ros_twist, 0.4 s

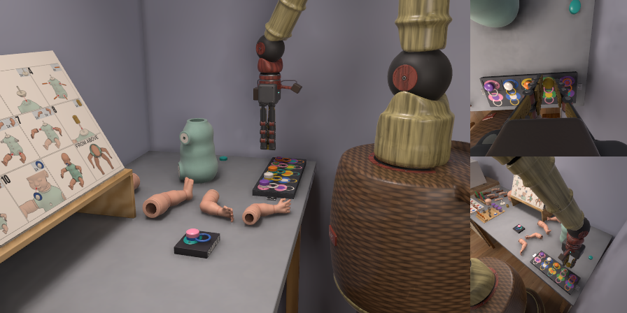R 314 -349 92, 0 1 -100, -31 -95 -1, 25. Base. Camera 460 936 437, -3 -96 -29, -100 4 -1

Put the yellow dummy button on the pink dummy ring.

twist: {linear: {x: -0.041, y: 0.020, z: -0.083}, angular: {x: -0.01, y: 0.00, z: 0.01}}
gripper: {position: 0.015}
cmd_vel: {linear: {x: 0.000, y: 0.000}, angular: {z: 0.000}}
